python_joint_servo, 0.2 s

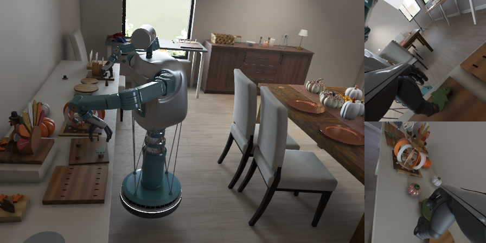R joints 82 145 -91 131 124 -45 -53, 198 -481 172, 0 0 -100, 93 37 0, 20, tips 17 22 106, 17 71 108, 6 44 74. L joints 99 32 -105 78 109 -109 -154, 460 254 105, -2 0 -100, 94 -34 -2, 63, tips 15 -8 124, 24 -86 125, 6 -86 125. Torso joints 263. Base. Camera 829 1598 907, -49 -76 -43, -86 50 11
right.servo_j([1.436, 2.537, -1.593, 2.284, 2.164, -0.792, -0.931])
right.gripper.move(0.020)
right.move_thumb(0.017, 0.022, 0.106)
right.move_index(0.017, 0.071, 0.108)
right.move_middle(0.006, 0.044, 0.074)
left.servo_j([1.723, 0.558, -1.837, 1.366, 1.910, -1.902, -2.682])
left.gripper.move(0.063)
left.move_thumb(0.015, -0.008, 0.124)
left.move_index(0.024, -0.086, 0.125)
left.move_middle(0.006, -0.086, 0.125)
torso.move(0.263)
base.move(0.000, 0.000, 0.000)

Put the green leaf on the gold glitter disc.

right.servo_j([1.437, 2.537, -1.593, 2.283, 2.165, -0.793, -0.931])
right.move_thumb(0.017, 0.022, 0.107)
right.move_index(0.017, 0.071, 0.107)
left.servo_j([1.680, 0.562, -1.858, 1.367, 1.826, -1.875, -2.773])
left.gripper.move(0.064)
